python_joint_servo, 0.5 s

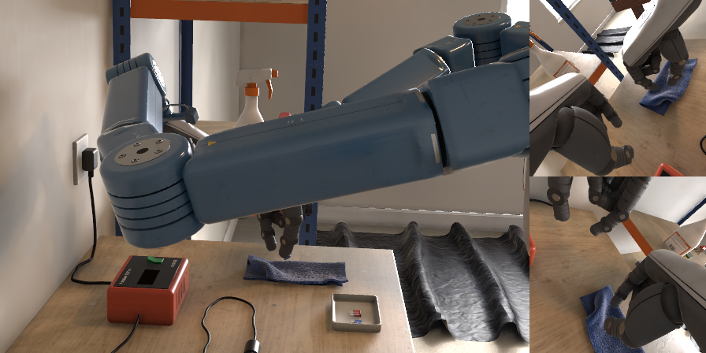R joints 91 9 -107 105 48 -89 113, 674 118 68, 6 -2 -100, 98 -18 6, 8, tips 21 45 176, 25 86 178, 6 62 106, -14 57 94, -30 55 85. L joints 66 48 -60 89 98 -72 -42, 771 245 132, 0 0 -100, -26 97 0, 21, tips 22 -37 177, 21 -96 178, 9 -62 106, -14 -57 94, -30 -55 84. Torso joints 416. Camera -475 1171 589, 73 -64 -24, -66 -75 3
right.servo_j([1.588, 0.154, -1.863, 1.831, 0.836, -1.550, 1.973])
right.gripper.move(0.008)
right.move_thumb(0.021, 0.045, 0.176)
right.move_index(0.025, 0.086, 0.178)
right.move_middle(0.006, 0.062, 0.106)
right.move_ring(-0.014, 0.057, 0.094)
right.move_little(-0.030, 0.055, 0.085)
left.servo_j([1.143, 0.842, -1.040, 1.545, 1.704, -1.261, -0.735])
left.gripper.move(0.021)
left.move_thumb(0.022, -0.037, 0.177)
left.move_index(0.021, -0.096, 0.178)
left.move_middle(0.009, -0.062, 0.106)
left.move_ring(-0.014, -0.057, 0.094)
left.move_little(-0.030, -0.055, 0.084)
torso.move(0.416)

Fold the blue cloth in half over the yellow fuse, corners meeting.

right.servo_j([1.523, 0.045, -1.818, 1.729, 0.914, -1.824, 2.245])
right.gripper.move(0.009)
right.move_index(0.026, 0.089, 0.178)
right.move_middle(0.005, 0.062, 0.105)
left.servo_j([1.143, 0.841, -1.040, 1.545, 1.703, -1.260, -0.736])
left.move_middle(0.009, -0.062, 0.105)
left.move_ring(-0.014, -0.057, 0.093)
torso.move(0.418)
